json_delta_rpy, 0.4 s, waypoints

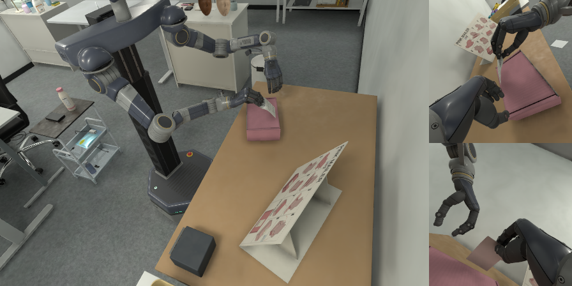R 523 236 953, 74 49 -47, 39 26 88, 0, tips 16 43 123, 20 52 125, 5 53 125, -12 46 120, -28 50 109. L 496 375 925, 5 1 -100, -64 77 -2, 31, tips 15 -24 124, 21 -70 125, 4 -70 125, -12 -71 121, -28 -72 109. Base. Camera 1017 -582 1694, -50 48 -72, 78 61 -13

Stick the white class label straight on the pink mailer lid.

{"right": {"position": {"x": 0.4, "y": 7.7, "z": -1.4}, "rotation": {"roll": 0.2, "pitch": -0.1, "yaw": 0.2}, "thumb": {"thumb_x": 1.0, "thumb_y": 23.0, "thumb_z": -11.0}, "index": {"index_x": -0.6, "index_y": -19.6, "index_z": -10.0}, "middle": {"middle_x": 0.3, "middle_y": -9.2, "middle_z": -4.9}, "ring": {"ring_x": 0.0, "ring_y": 0.1, "ring_z": 0.1}, "little": {"little_x": 0.0, "little_y": 0.6, "little_z": 0.0}}, "left": {"position": {"x": -0.1, "y": -0.8, "z": -0.1}, "grip": 0.33, "thumb": {"thumb_x": 0.1, "thumb_y": 0.3, "thumb_z": 0.1}, "index": {"index_x": 0.0, "index_y": -0.3, "index_z": -0.3}, "middle": {"middle_x": 0.0, "middle_y": 0.7, "middle_z": 0.6}, "ring": {"ring_x": 0.0, "ring_y": -0.2, "ring_z": 0.1}, "little": {"little_x": 0.0, "little_y": 0.2, "little_z": 0.0}}, "base": {"forward": 0.1, "left": 0.1, "turn_left": 0.0}}
